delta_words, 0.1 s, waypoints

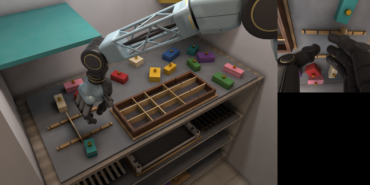R -168 665 619, -16 99 5, -82 -10 -56, 14, tips 0 -20 176, 30 17 178, 0 17 178, -30 18 178. Camera 793, 0 67 74, 100 0 0

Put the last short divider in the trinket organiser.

R left 28 down 5 near 12 tipnear 1 ccw 1 open 1t500500500i500500500m500500500r500500500
